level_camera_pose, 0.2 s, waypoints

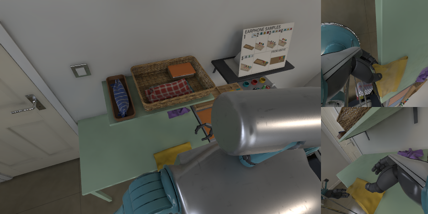R 314 936 447, -72 41 -55, -61 0 79, 44, tips 15 18 124, 21 76 126, 4 76 125. L 65 1096 258, 55 0 83, 9 -99 -6, 26, tips 15 -28 124, 22 -71 126, 4 -66 125. Base. Camera 1095, 5 81 58, 100 -6 0
R579734362428541445439500579044t500500500i500500500m500500500 L516774315555500583509401494026t500500500i500500500m500500500 B500500500

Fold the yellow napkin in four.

R579734362428541444439500579044t499502500 L517774314556499583509401493011t500499500i499514497m500501501
